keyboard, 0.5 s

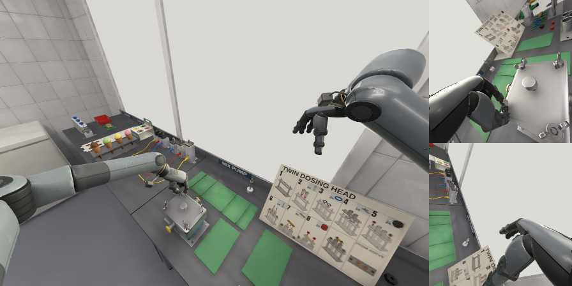R 292 236 381, 0 100 0, 4 0 100, 96, tips 17 -13 122, 29 106 123, 6 107 125, -18 107 121. L -166 582 457, 0 100 0, -98 0 -21, 7, tips 17 -30 124, 25 -63 125, 6 -44 75, -13 -40 67. Base. Camera 719, 0 55 84, 100 0 0

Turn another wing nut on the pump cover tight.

L> d3 s1 e37 x2 index 0 1 -1
